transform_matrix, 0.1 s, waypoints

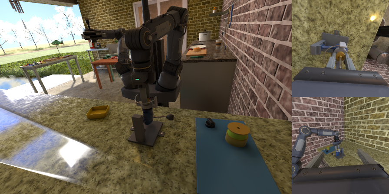R 284 -216 391, 62 78 -9, 79 -62 4, 110. L 549 206 140, 0 0 -100, -99 -11 0, 28. Base. Camera 967 417 385, -80 -40 -45, -40 91 -11
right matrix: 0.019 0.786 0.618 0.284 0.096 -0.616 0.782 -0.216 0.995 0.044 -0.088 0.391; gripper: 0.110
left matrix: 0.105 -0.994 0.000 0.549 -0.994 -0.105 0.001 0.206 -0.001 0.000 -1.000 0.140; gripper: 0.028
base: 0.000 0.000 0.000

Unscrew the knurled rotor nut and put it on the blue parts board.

right matrix: 0.018 0.786 0.618 0.283 0.096 -0.616 0.782 -0.215 0.995 0.045 -0.087 0.392
left matrix: 0.602 -0.798 -0.002 0.549 -0.798 -0.602 0.001 0.206 -0.002 0.001 -1.000 0.142; gripper: 0.000
base: 0.001 0.001 -0.001
